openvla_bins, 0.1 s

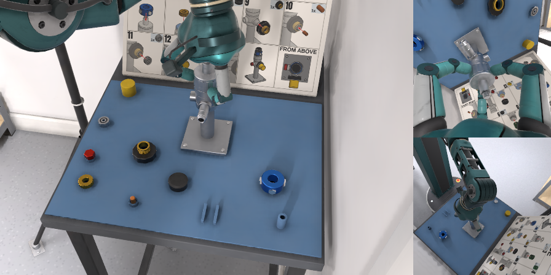R -2 -94 730, -9 49 87, -38 -82 43, 39, tips 0 -30 136, 22 13 136, -24 14 136. Base. Camera 613, -1 -67 -74

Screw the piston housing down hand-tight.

129 128 128 128 153 155 41 128 128 128 128 128 128 128 128 128 128 128 128
